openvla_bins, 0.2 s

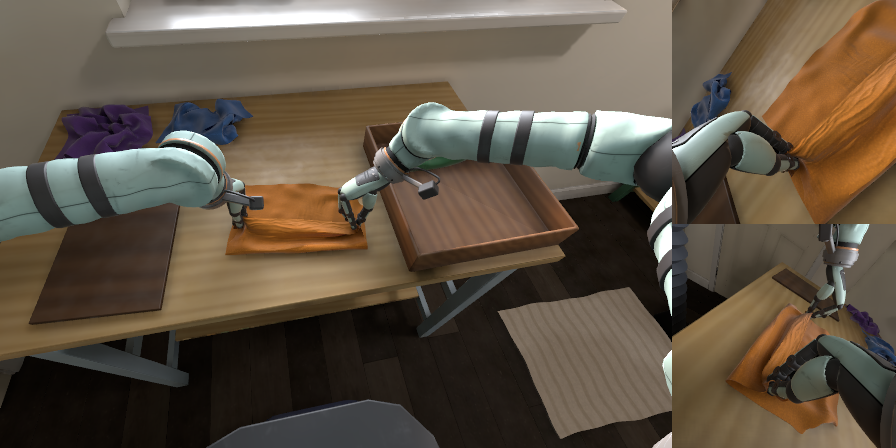R 35 -4 567, -4 73 68, -100 -2 -4, 0, tips 13 33 105, 21 40 105, 4 39 106. L -179 -6 556, -4 72 69, 4 69 -72, 0, tips 13 -36 105, 20 -42 106, 4 -38 105. Base. Camera 492, 5 -54 -84

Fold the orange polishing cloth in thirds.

128 127 128 124 128 128 2 128 128 128 128 128 128 128 128 128 127 127 129 127 128 128 1 128 128 128 128 128 128 128 128 128 128 128 128
